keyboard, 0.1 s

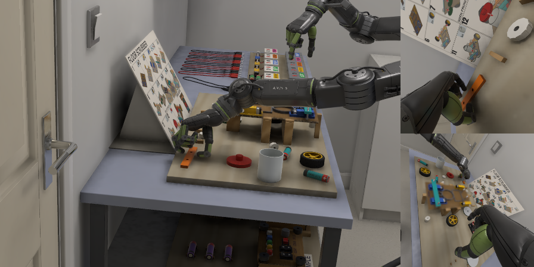R 350 407 1958, 0 100 0, -78 0 -63, 50, tips 15 3 125, 15 91 125, 6 44 74, -10 40 66, -22 39 59. L 8 609 1523, -18 88 -44, 97 8 -23, 19, tips 16 -23 107, 17 -70 108, 6 -44 74, -10 -40 66, -21 -39 60. Base. Camera 1453, 2 34 94, 100 -6 0

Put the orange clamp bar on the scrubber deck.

L> f2 s1 x3 thumb 0 -2 0 index 0 2 0
